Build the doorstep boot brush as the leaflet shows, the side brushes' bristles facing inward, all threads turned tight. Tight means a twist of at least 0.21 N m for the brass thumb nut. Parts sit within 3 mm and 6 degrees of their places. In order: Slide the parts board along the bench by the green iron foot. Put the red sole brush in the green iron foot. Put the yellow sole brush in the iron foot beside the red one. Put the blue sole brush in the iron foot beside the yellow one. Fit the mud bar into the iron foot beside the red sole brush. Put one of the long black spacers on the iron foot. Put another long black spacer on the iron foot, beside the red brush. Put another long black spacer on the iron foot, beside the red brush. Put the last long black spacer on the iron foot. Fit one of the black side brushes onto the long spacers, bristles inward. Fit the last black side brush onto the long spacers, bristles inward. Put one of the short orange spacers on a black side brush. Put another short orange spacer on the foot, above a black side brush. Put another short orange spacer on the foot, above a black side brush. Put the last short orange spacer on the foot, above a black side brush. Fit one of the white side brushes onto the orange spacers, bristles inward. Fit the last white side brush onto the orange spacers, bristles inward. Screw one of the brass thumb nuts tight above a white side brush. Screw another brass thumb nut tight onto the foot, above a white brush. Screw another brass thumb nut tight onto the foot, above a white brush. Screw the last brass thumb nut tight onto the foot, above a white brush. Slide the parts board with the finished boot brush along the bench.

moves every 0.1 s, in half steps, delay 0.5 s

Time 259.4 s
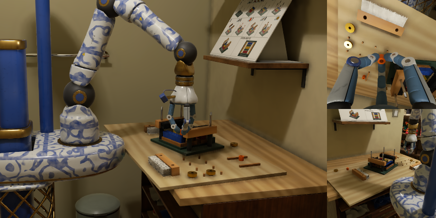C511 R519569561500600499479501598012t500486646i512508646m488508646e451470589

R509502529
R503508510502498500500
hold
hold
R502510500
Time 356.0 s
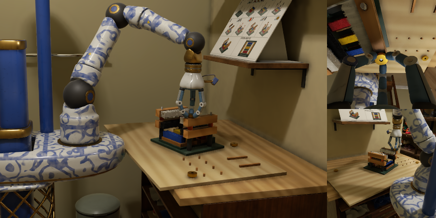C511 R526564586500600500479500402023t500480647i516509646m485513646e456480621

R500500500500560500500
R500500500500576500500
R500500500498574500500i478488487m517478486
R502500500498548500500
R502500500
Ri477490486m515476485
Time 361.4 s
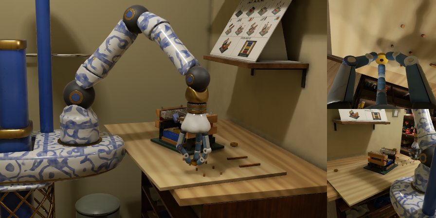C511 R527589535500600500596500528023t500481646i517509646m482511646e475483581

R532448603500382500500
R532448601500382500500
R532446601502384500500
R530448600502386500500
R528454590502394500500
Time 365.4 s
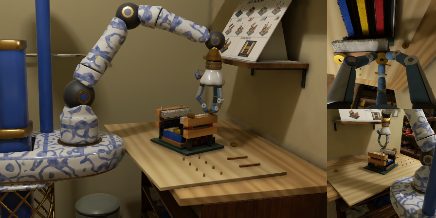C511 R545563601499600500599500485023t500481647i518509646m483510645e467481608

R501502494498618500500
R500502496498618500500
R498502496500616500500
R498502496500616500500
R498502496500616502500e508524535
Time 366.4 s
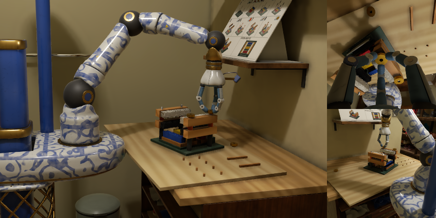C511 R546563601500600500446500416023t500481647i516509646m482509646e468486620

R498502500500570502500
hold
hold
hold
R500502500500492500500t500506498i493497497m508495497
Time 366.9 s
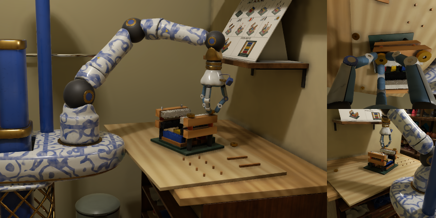C511 R546563600500600500401500514023t500481646i515510646m481510646e470494630

R500502500500478500500t500499500i499500500m501500500e500502500
R500500500500442500500i501500500m499501500
R500502500500406500500t500499500i502501500m499501500
R500502500500386500500t500499500i502501500m499501500
R498500500500382500500t500498500i502501500m499502500
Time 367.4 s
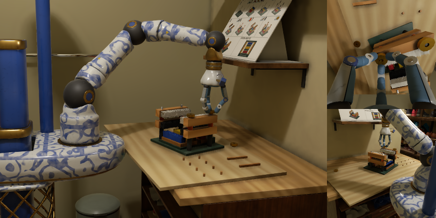C511 R546563600500600500403500524023t500481646i516510646m481510646e471495630

R498498500500382498500t500497499i502501500m498502499
R500498500502382498500i502501500m499501500e491476471
R500498500502382500500m501500500
R500500500500382500500m501500500
R500498500500382498500i502500500
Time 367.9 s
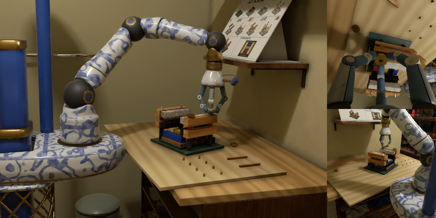C511 R546563600499600500415499448029t500478647i518512646m479511647e469490625

R500498500500382498500t500499501
R500500500500384500500
R500500500500382500500
R500498500502382500500e499492478
R500498500502382500500i501500500
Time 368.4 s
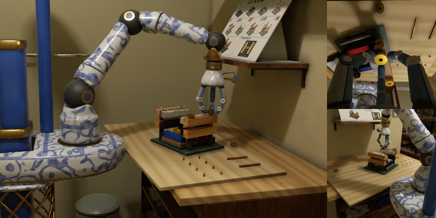C511 R546563600500600500504500400033t500476646i520512646m478512646e467484616

R500500500500384500500m499501500
R500500500500384500500
R500500500500382500500
R500498500500382500500
R500498500500382500500
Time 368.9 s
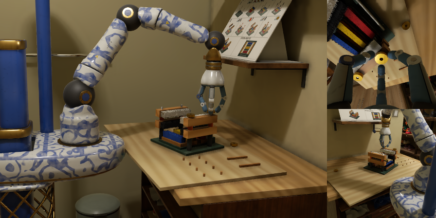C511 R546563600500600500589500455034t500475647i521512646m479512646e467481609

R500498502500382500500
R500500500500384500500
R500500500500384500500
R500500500500382502500e501498488
R500500500500382502500
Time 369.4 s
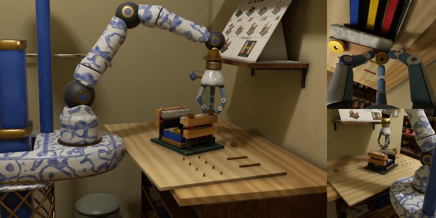C511 R546563600500600500583500556035t500475647i522512646m478513646e467479603

R500500502500382500500
R500498500502384500500
R498498500502384500500
R500500500500382500500t500502500i498499500m502499500
R500500500500382500500t500503499i497499499m503498499
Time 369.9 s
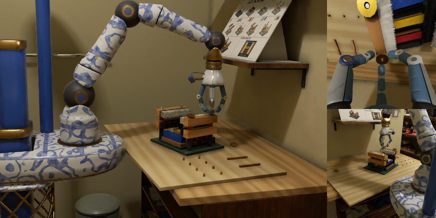C511 R546563601500600499492501600035t500475647i522512646m478513646e467478598

R500500500500390500500t500507497i492496497m508496497
R500500498500430500500t500501500i499500500m501500500
R500498498500472500500t500503499i496497499m504498499
Rt500497502i503501502m498501502
R500500500
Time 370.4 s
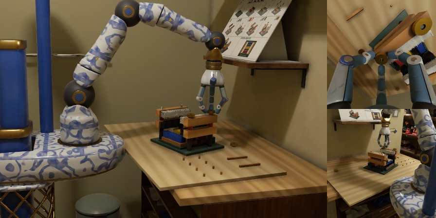C511 R546563601500600500414500551033t500476647i521512646m478512646e467478594

Rt500499500i500500501m501500500
R500500500500506500500t500506498i492496497m508496497
R500500500500518500500t500511496i487492494m513493494
R500500500500556500500t500503500i501500500m499500500
R500500500500594500500t500501500i496499499m504497499e496500520
R500500500500614500500t500505498i489496496m509493496
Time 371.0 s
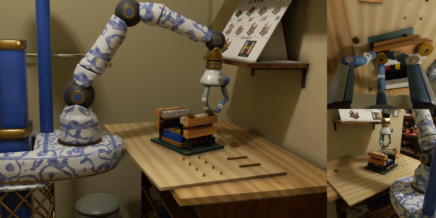C511 R546563600500600500401500511031t500477647i520512647m480511647e468478591

R500500502500618500500t500509495i484493492m515490492
R500500500500618500500
R500500500498618500500t500509496
R500500500498618500500m513491493
R502500500500618500500i485495493
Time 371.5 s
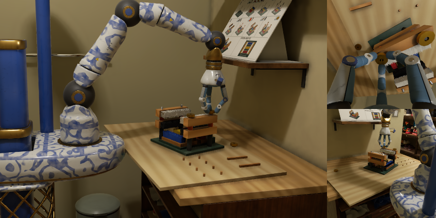C511 R546563600500600500417500556025t500480646i518509646m482511646e467478595

R502500500500618500500
R502500498500618500500e499506526
R500500498500618500500
R500500498500618500500
R500502498500618500500
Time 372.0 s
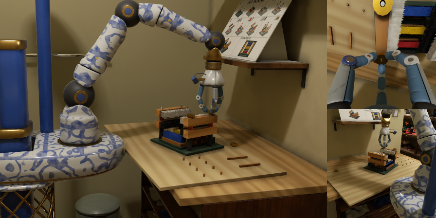C511 R545563601500600500498500600023t500481645i517508646m483511646e467478598

R500502498498618500500i484496493m513490493
R500502498498618502500
R500502498500618502500
R500502498500618500500e502510531
R498502498500618500500
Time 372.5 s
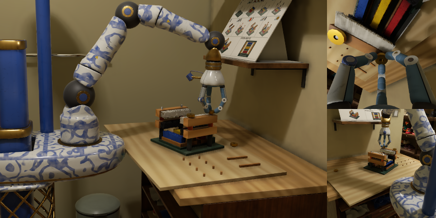C511 R545563601500600500591500541023t500481645i517509646m483511646e467480604

R498502498498618500500
R498502498500618500500
R498502498500618500500
R498502498500618502500e504518535
R498502498500618502500
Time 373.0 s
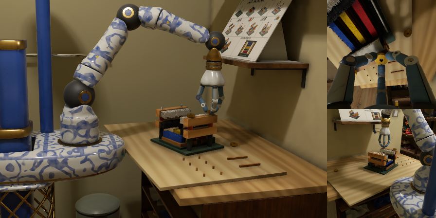C511 R546563601500600500580500440023t500481645i517509646m482510646e467482611

R498502500498618502500
R496504500498618502500
R498504500500618500500
R498504500500618500500
R498504500500618502500i485497494m514492493e508532537
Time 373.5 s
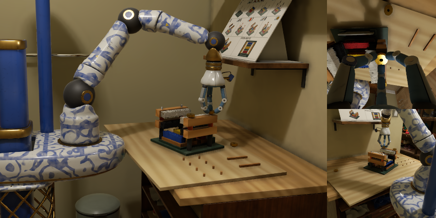C511 R546563601500600500498500400023t500481645i517509646m482510646e468485617

R498504502500618502500
R498504502500610502500
R500504502500572502500
R500504502
R500504502500504500500
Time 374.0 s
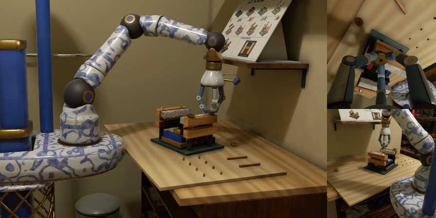C511 R546563601500600500407500463023t500481646i516509645m482509646e469491627

hold
hold
R500502502500492500500t500507497i489497495m511494495
R500502502500478500500t500502499i496499499m504498499
R500502502500442500500t500499500i501500500m500501500
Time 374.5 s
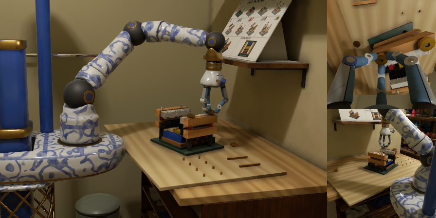C511 R545563601500600500403500526023t500481645i516510646m482510646e471495631

R500502502500404500500t500499500i501500500m499501500
R500504502500384500500t500498500i501501500m499501500e493476473
R498502500500380500500t500498500i502501500m498501500
R498500500500382500500
R500498500502382500500
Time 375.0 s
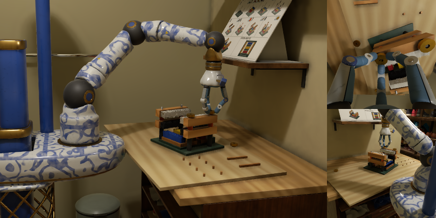C511 R546563601500600500401500515025t500480646i517510646m481510646e470494630

R500498500502382500500
R500498500500382500500i501501500e495482471
R500500498500384498500t500499500i502501500m499501500
R500500500500384500500
R500500500500382500500t500498500
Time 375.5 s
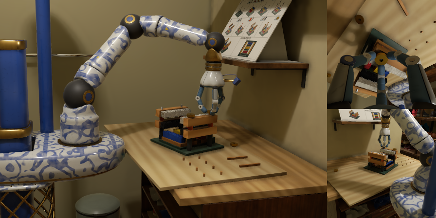C511 R545564601500600500435500424031t500477646i519512646m479511646e468487621

R500498500502382500500
R500498500502382500500
R500500498500384500500t500500501e498492480
R500500500500382500500
R500500500500382500500
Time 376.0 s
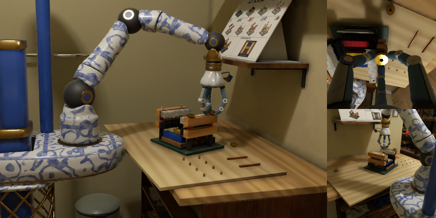C511 R545564601500600499535499406033t500476646i521512646m478512646e467483613

R500498500502382500500
R500498500502384500500
R500500500500384500500
R500500500500382500500
R498498500500382500500
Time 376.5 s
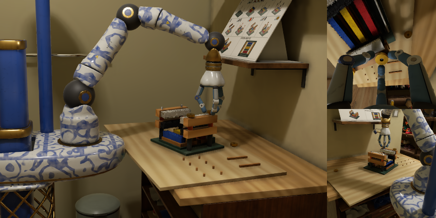C511 R545564601500600499597500475034t500475647i521513646m478512646e467481608

R498498500500382500500e500498486
R500500500500382500500
R500500500500382500500
R500500498500384500500
R500500500500384500500
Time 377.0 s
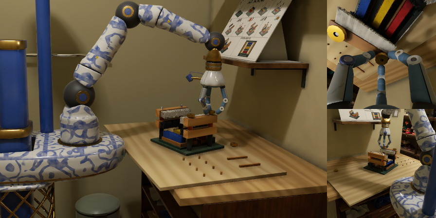C511 R545564601500600500561500579034t500475647i521513646m478512646e467479600

R500500500500382500500
R500498500500382500500t500501500i499499500m501500500
R500498498500384500500t500504499i496498499m504498499
R500500500500390500500t500501500i499499500m501499500
R500500500500428500500
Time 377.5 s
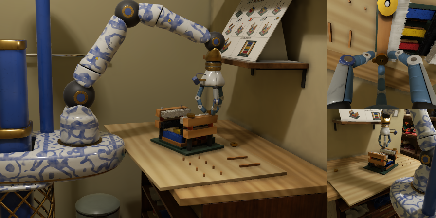C511 R545564600500600500461500592034t500475647i521513646m478512646e467478596

hold
hold
hold
R500500500500506500500t500505500i497498501m504498501
R500500500500518500500
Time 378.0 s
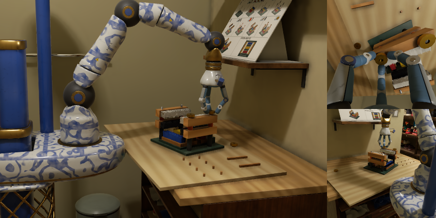C511 R545564600500600499401500517030t500477646i520511646m480511646e467478591

R500500500500556500500t500505500i496498500m505498500e500500514
R500500500500594500500t500502499i498499499m503498499
R500502500500614500500t500506497i492496496m508494496
R500502500500618500500t500511495i487493493m513490493
R500500500500618500500t500513494i484492492m515489491
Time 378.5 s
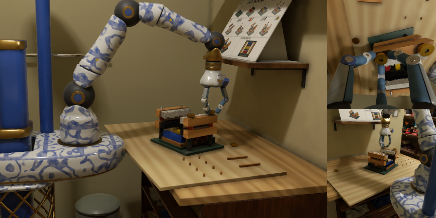C511 R545564600500600499401500515028t500479647i519511647m481511647e467478592

R500500498500618500500
R500500498500618500500
R498500500500618500500m514488492e499502524
R500500500500618500500
R500500500500618500500
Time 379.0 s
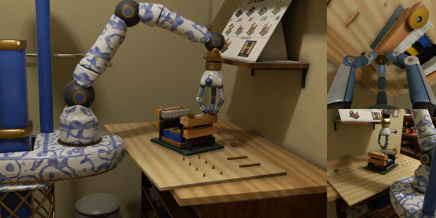C511 R545564601500600500448500585024t500480647i517510646m483511647e467478596

R500500498500618500500
R498500498500618502500
R498500498500618502500
R498500498500618500500e499508528
R498500498498618500500
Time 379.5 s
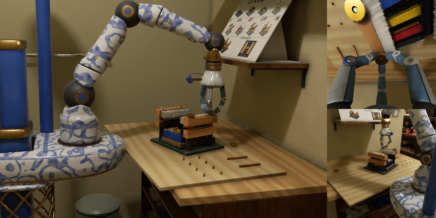C511 R546564601500600500549500587023t500481646i517510646m483511647e467479601

R498500500498618500500m513487492
R498500500500618500500
R498500498500618500500
R498500498500618502500
R498500500500618500500
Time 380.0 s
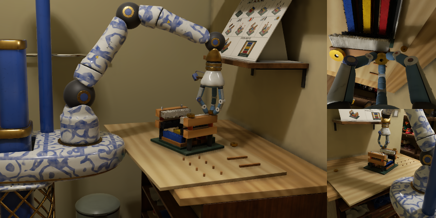C511 R546564601500600500600500510023t500481646i517510646m484511647e467480606

R498500500500618500500e502514534
R498500500500618500500
R498502500500618502500
R498502500498618502500
R500500500498618502500
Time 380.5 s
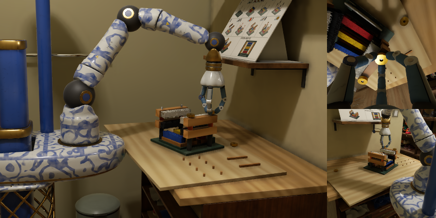C511 R546564601500600500548500412023t500481646i517510646m483510647e467483614

R500500500498618500500
R500502500500618500500e506528537
R500502500500618500500i487492493m513487492
R500500500500618502500
R500500500500610502500
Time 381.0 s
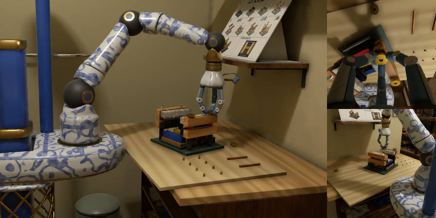C511 R546564601500600500447500415023t500480646i517509646m483510647e468488622

R500502500500570500500
R500502500500528500500
hold
hold
R500500500500492500500t500509496i491493495m510491494
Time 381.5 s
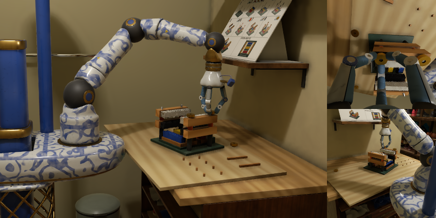C511 R545564601500600500400500505023t500480646i516510646m483509647e470494630

R502500500500478500500t500503499i497498499m504497499
R502500500500442500500t500499500i501500500m500501500
R500500500500406500500t500499500i501500500m499501500e494480481
R500500500500386500500t500498500i501500500m499501500
R500500500500382498500t500498500i502500500m498501500
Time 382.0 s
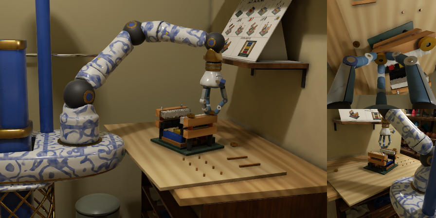C511 R545564601500600500403500526023t500480646i516510646m482509647e470495631

R500500500500382498500t500497500i503501500m497502500
R498498500500382500500
R500498500500382500500
R500498500502382500500i502501500e495484471
R500500500502384500500
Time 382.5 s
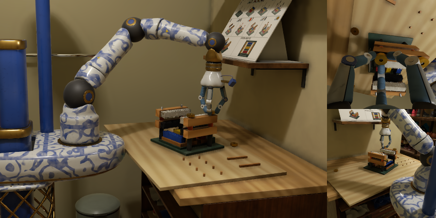C511 R546564601500600500410500457028t500477647i518511647m481510647e469490625

R500500500500384500500
R500500498500382500500m500501499
R500498498502382500500
R500498500502382500500
R500498500500384498500
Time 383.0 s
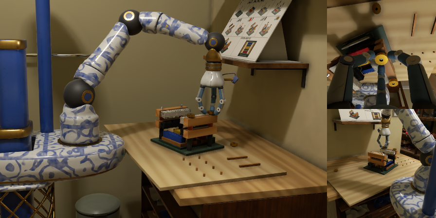C511 R545564601500600500494500400034t500475647i521512647m478512647e468485617

R500500500500384500500
R500500500500382500500e500494482
R500500500502382500500
R498498500500382500500
R500500498500384500500
